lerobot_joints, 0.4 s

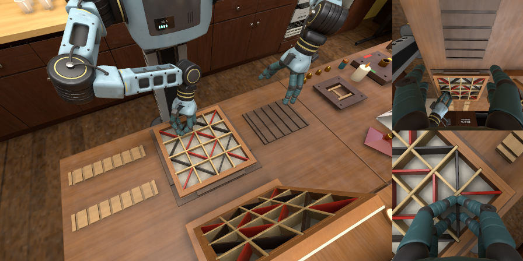R joints 82 27 -107 120 -122 94 53, 381 -103 37, 27 -28 -92, -72 -70 0, 0, tips 19 -8 130, 19 6 131, -19 10 131, -19 -9 131. L joints 105 67 -105 109 -72 76 39, 448 232 172, 0 -30 -95, 100 0 0, 112, tips 19 66 131, 19 -66 131, -19 -66 131, -19 66 131. Torso joints 681. Base. Camera 767 -214 622, -51 22 -83, 42 91 -1
{"right_j1.pos": 81.6, "right_j2.pos": 27.2, "right_j3.pos": -107.1, "right_j4.pos": 119.9, "right_j5.pos": -121.5, "right_j6.pos": 93.9, "right_j7.pos": 53.0, "right_grip.pos": 0, "right_thumb_x.pos": 18.6, "right_thumb_y.pos": -7.5, "right_thumb_z.pos": 130.1, "right_index_x.pos": 18.6, "right_index_y.pos": 5.7, "right_index_z.pos": 130.5, "right_middle_x.pos": -18.6, "right_middle_y.pos": 9.8, "right_middle_z.pos": 130.7, "right_ring_x.pos": -18.6, "right_ring_y.pos": -8.6, "right_ring_z.pos": 130.6, "left_j1.pos": 105.0, "left_j2.pos": 67.0, "left_j3.pos": -104.9, "left_j4.pos": 109.5, "left_j5.pos": -71.6, "left_j6.pos": 75.7, "left_j7.pos": 39.3, "left_grip.pos": 100, "left_thumb_x.pos": 18.7, "left_thumb_y.pos": 66.1, "left_thumb_z.pos": 131.1, "left_index_x.pos": 18.6, "left_index_y.pos": -66.1, "left_index_z.pos": 130.9, "left_middle_x.pos": -18.6, "left_middle_y.pos": -66.2, "left_middle_z.pos": 131.0, "left_ring_x.pos": -18.6, "left_ring_y.pos": 66.3, "left_ring_z.pos": 131.0, "t1.pos": 680.5, "forward.pos": 0.0, "left.pos": 0.0, "turn_left.pos": 0.0}

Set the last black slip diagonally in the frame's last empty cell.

{"right_j1.pos": 83.1, "right_j2.pos": 27.7, "right_j3.pos": -105.4, "right_j4.pos": 121.3, "right_j5.pos": -119.4, "right_j6.pos": 95.5, "right_j7.pos": 52.7, "right_grip.pos": 13, "right_thumb_x.pos": 18.6, "right_thumb_y.pos": -16.6, "right_thumb_z.pos": 131.4, "right_index_x.pos": 18.6, "right_index_y.pos": 14.5, "right_index_z.pos": 130.5, "right_middle_x.pos": -18.6, "right_middle_y.pos": 16.0, "right_middle_z.pos": 130.8, "right_ring_x.pos": -18.6, "right_ring_y.pos": -15.7, "right_ring_z.pos": 130.9, "left_j1.pos": 105.0, "left_j2.pos": 67.0, "left_j3.pos": -104.9, "left_j4.pos": 109.5, "left_j5.pos": -71.6, "left_j6.pos": 75.7, "left_j7.pos": 39.3, "left_grip.pos": 100, "left_thumb_x.pos": 18.7, "left_thumb_y.pos": 66.0, "left_thumb_z.pos": 131.2, "left_index_x.pos": 18.6, "left_index_y.pos": -66.0, "left_index_z.pos": 130.9, "left_middle_x.pos": -18.6, "left_middle_y.pos": -66.1, "left_middle_z.pos": 130.8, "left_ring_x.pos": -18.6, "left_ring_y.pos": 65.9, "left_ring_z.pos": 130.8, "t1.pos": 680.5, "forward.pos": 0.0, "left.pos": 0.0, "turn_left.pos": 0.0}
